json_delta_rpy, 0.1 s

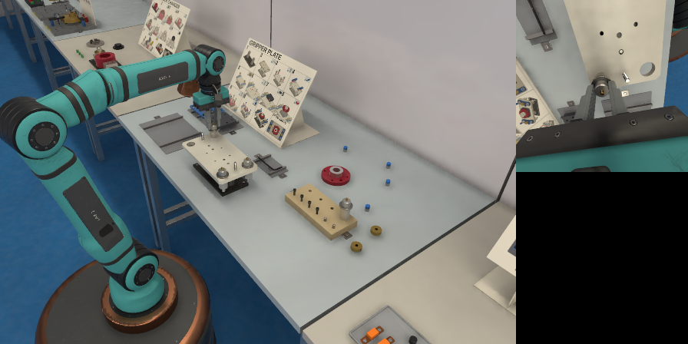R 422 189 984, 0 0 -100, -97 -23 0, 23. Base. Camera 110 -1021 1700, 29 75 -59, 93 -37 -1

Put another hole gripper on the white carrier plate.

{"arm": {"position": {"x": 0.1, "y": 0.3, "z": -2.6}, "grip": 0.12}}
